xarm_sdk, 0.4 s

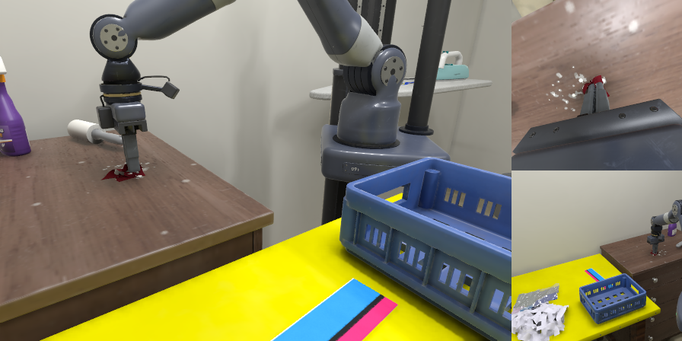R 369 -470 823, 0 0 -100, 74 67 1, 2. Camera 889 -132 1027, -92 -17 -35, -18 98 0
arm.set_servo_cartesian([368.9, -469.5, 822.8, 179.7, 0.0, 132.4])
arm.set_gripper_position(18)

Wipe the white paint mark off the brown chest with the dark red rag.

arm.set_servo_cartesian([368.7, -469.4, 831.1, 179.7, 0.0, 132.4])
arm.set_gripper_position(1)
